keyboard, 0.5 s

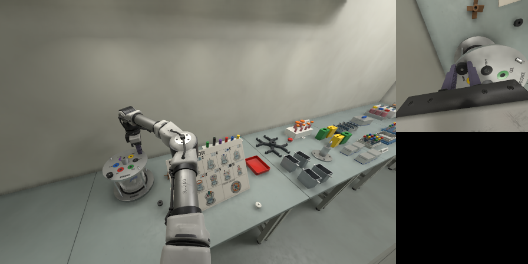R -329 502 561, 0 100 0, 39 0 -92, 24. Base. Camera 699, 0 56 83, 100 0 0

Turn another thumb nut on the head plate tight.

> e33 z11
